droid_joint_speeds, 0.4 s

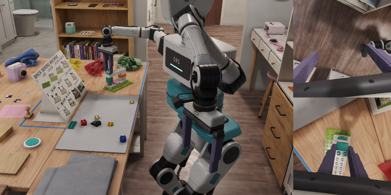R joints 102 112 -96 90 85 -95 -47, 225 -669 129, 0 -1 -100, 42 -91 0, 30. L joints 143 -10 117 103 40 71 110, 354 471 287, 0 0 -100, 0 -100 0, 128. Torso joints 302. Base. Camera 838 1064 861, -41 -79 -45, -89 45 1

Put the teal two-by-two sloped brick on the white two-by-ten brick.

[0.03, -0.01, -0.08, -0.02, 0.00, 0.04, -0.01, 1.00, 0.00, -0.01, 0.00, 0.00, 0.00, 0.01, 0.01, 0.00, -0.002, 0.000, 0.000, 0.000]
